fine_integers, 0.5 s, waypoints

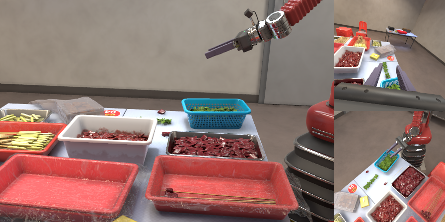R 551 -330 336, 43 -78 -45, -86 -51 8, 50. Camera 1655 701 613, -62 -72 -33, -76 65 2
55128,-32954,33558,20032,-10736,11755,5006

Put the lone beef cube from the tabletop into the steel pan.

54385,-48876,21082,23738,-7476,9742,5010
